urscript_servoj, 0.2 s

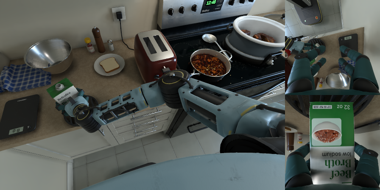R joints 62 -5 -105 77 -6 -56 4, 509 204 120, 78 45 -42, -50 87 0, 79, tips 19 -48 131, 19 47 131, -19 47 131, -19 -48 132. L joints 130 75 -117 106 -78 99 106, 430 374 327, -1 0 -100, 24 97 0, 34, tips 19 25 131, 19 -25 131, -19 -25 131, -19 25 131. Torso joints 873. Camera 120 -17 644, 51 -16 -85, -30 -96 0
servoj([1.0880, -0.0856, -1.8359, 1.3504, -0.1105, -0.9785, 0.0766]) # right
rq_move(75) # right
set_thumb([0.019, -0.048, 0.131]) # right
set_index([0.019, 0.047, 0.131]) # right
set_middle([-0.019, 0.047, 0.131]) # right
set_ring([-0.019, -0.048, 0.132]) # right
servoj([2.2625, 1.3041, -2.0408, 1.8437, -1.3528, 1.7222, 1.8433]) # left
rq_move(178) # left
set_thumb([0.019, 0.025, 0.131]) # left
set_index([0.019, -0.025, 0.131]) # left
set_middle([-0.019, -0.025, 0.131]) # left
set_ring([-0.019, 0.025, 0.131]) # left
set_torso([0.873])

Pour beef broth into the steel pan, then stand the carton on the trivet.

servoj([1.0889, -0.0822, -1.8357, 1.3546, -0.1104, -0.9793, 0.0761]) # right
rq_move(108) # right
set_thumb([0.019, -0.010, 0.125]) # right
set_index([0.019, -0.013, 0.109]) # right
set_middle([-0.019, -0.013, 0.108]) # right
set_ring([-0.019, 0.011, 0.113]) # right
rq_move(177) # left
